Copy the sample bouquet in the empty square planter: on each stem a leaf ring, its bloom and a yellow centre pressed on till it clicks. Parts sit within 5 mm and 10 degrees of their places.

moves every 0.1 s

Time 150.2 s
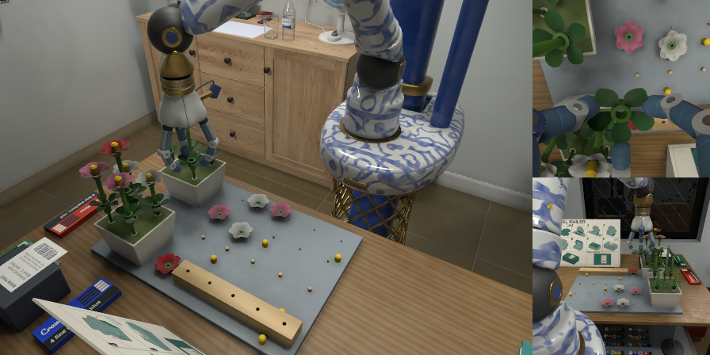C537 R458609418500600499539500408044t500470647i525515647m473515647e533520439

R490462534501493499500
R490462533501494500500e501492516
R490462534500494500500e500494515
R491463533500493499500
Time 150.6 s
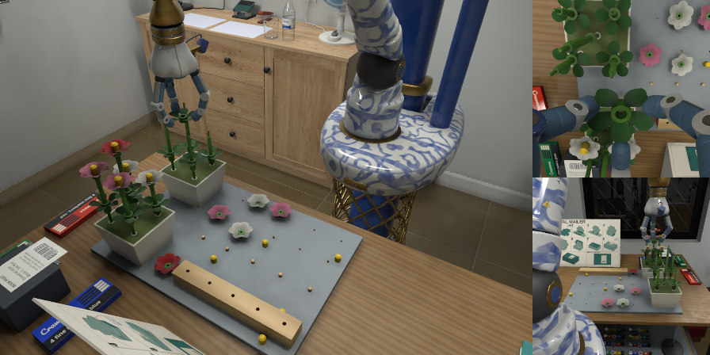C537 R454591433500600499548500412044t500470647i525515647m473515647e533515448

R491465532501493499500
R493472525501495500500
R495480517500497500500
R497490509
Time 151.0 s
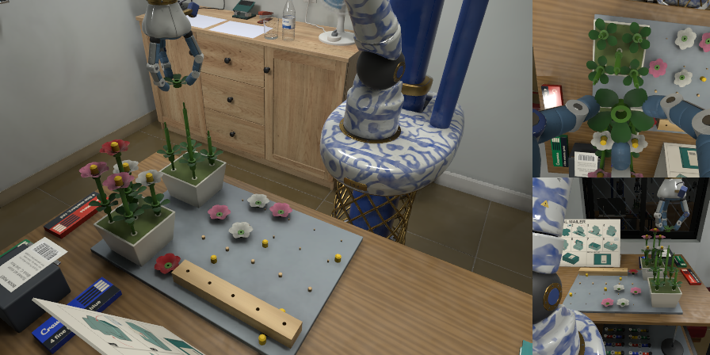C537 R451579444500600500555500417044t500470647i525515647m473515647e532514453

hold
hold
hold
R502508504i496498499m503499499
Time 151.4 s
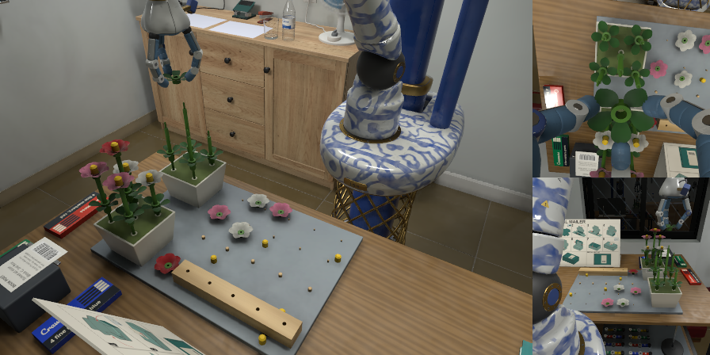C537 R451578445500600500555500417044t500470647i525515647m473515647e531514453

R503516507t500503499m504498499
R503521507
R503523506i496497499
R502520504
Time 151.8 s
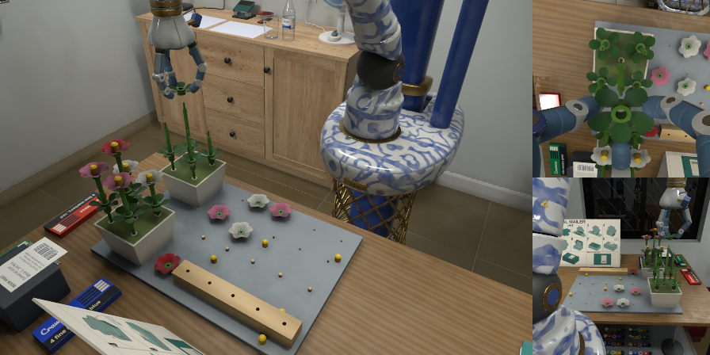C537 R452587448501600500555499417043t500471647i525515647m473515647e532514454

R501516501
R500513500
R500511500
R500506500
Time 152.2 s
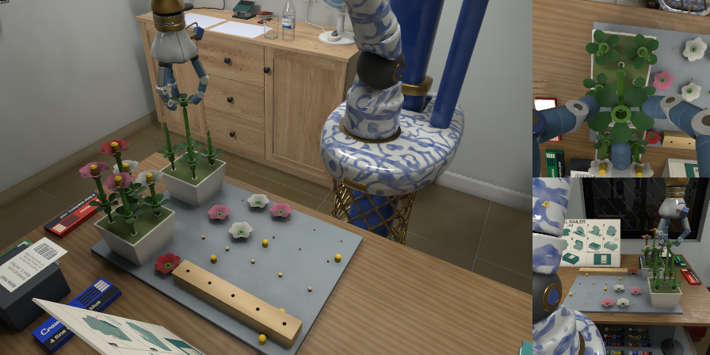C537 R452593448501600500555500417043t500471647i525515647m473515647e531514453

R500502500
hold
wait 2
R500500500
R500502501
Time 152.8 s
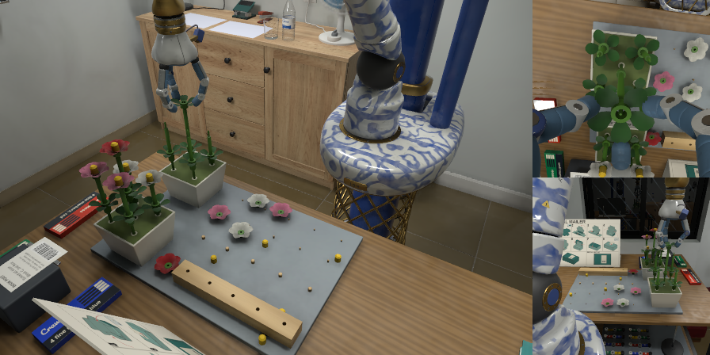C537 R452594448500600500555500417043t500471647i525515647m473515647e531514453

R500503500
R500503499
R500503499
R500503499
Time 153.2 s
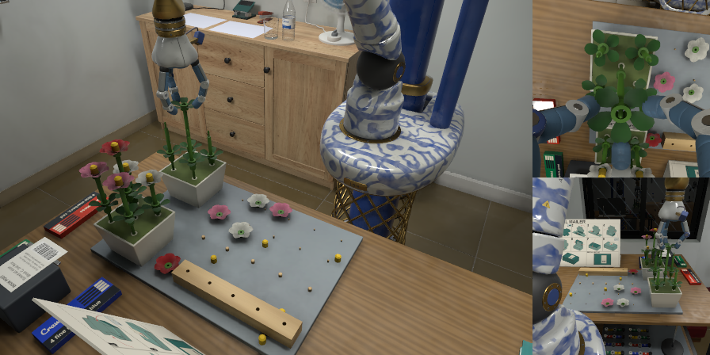C537 R452596448500600500555500417043t500471647i525515647m473515647e531514453

hold
hold
hold
hold
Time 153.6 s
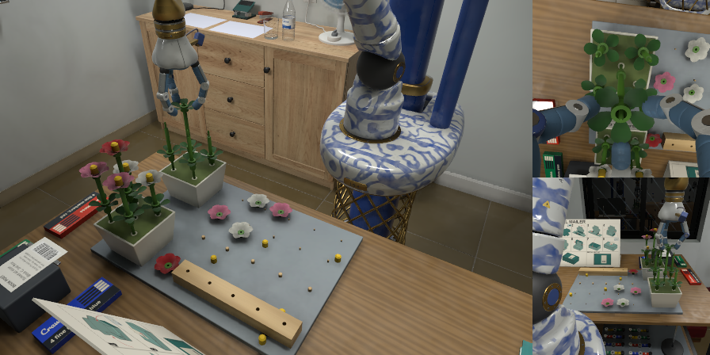C537 R452596448500600500555500417043t500471647i525515647m473515647e531515453

R500510500
R501521500500499500500
R501526499
R500527500e494506492
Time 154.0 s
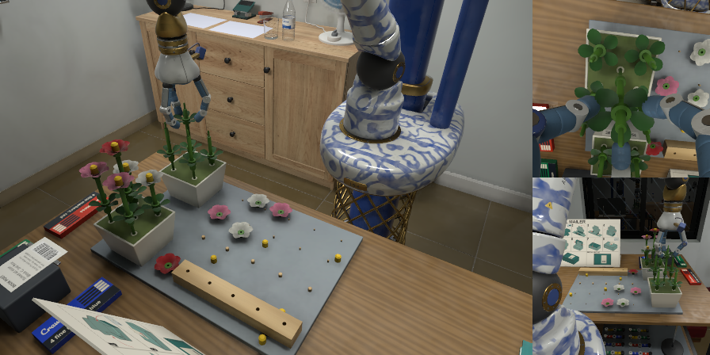C537 R452605448501600500556500417043t500471647i525515647m473515647e529516452

R500528501
R500527500
R501521500
R500514500
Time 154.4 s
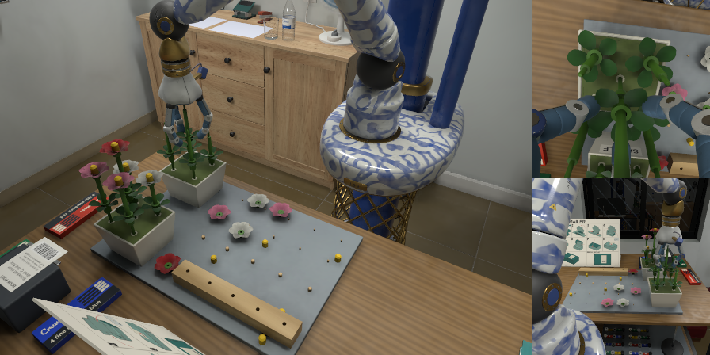C537 R452616448501600500556500417043t500471647i525515647m473515647e526519449

R500507501
hold
hold
hold
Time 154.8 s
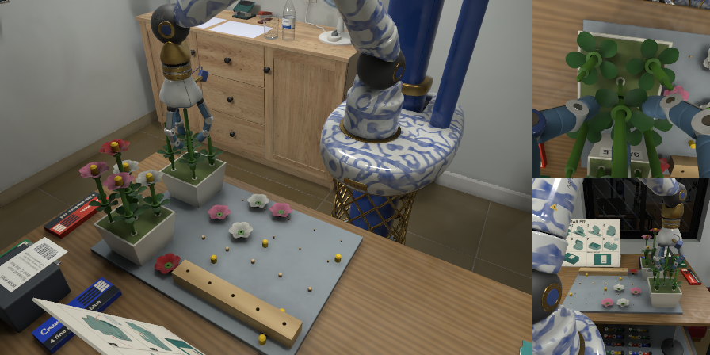C537 R452617448500600500556500417043t500471647i525515647m473515647e525519449

R500500499t500502499i497497499m503499499
R500501499t500501500i499499500m501500500
R500501500t500499500i500501500m499500500
Rt500499500i501501500m499501500
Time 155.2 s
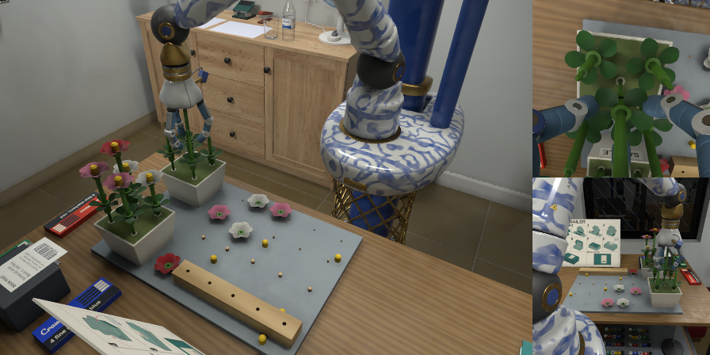C537 R452617448500600500556500417045t500470647i526515647m473516647e525519449

Rt500498500i502501500m498501500
R500497500t500497500i503501500m498501500
R500487500t500494500i506503500m495503500
R500474500t500490500i510506499m491505500
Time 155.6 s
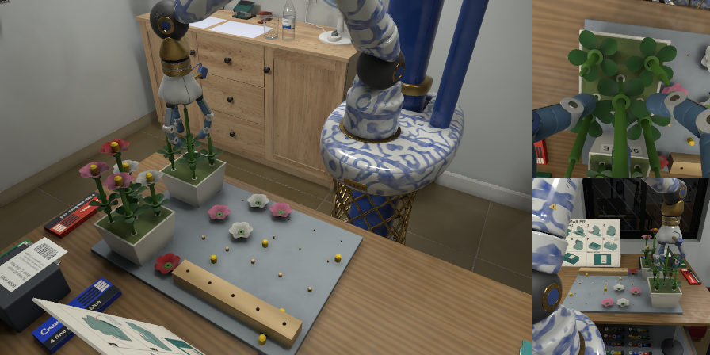C537 R452613448500600500556500417054t500465647i530517647m469518647e526518449

R500461500m493504500
R500453500
R500454500t500498500i502501500
R502459499e509494503
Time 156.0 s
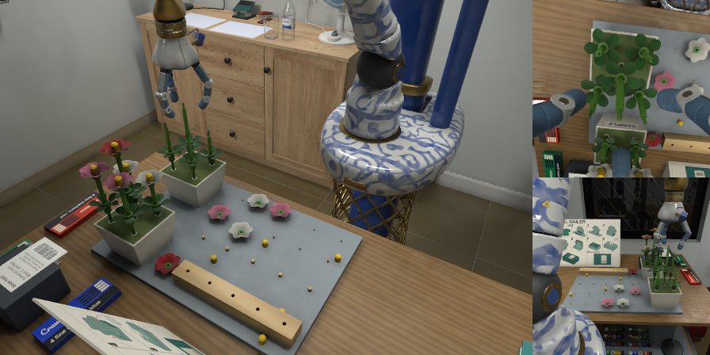C537 R452594448500600500556500417068t500458647i537522647m464521647e531514453

R509473497500503499500
R517487494500505500500
R524503492500506500500
R529517489500507499500
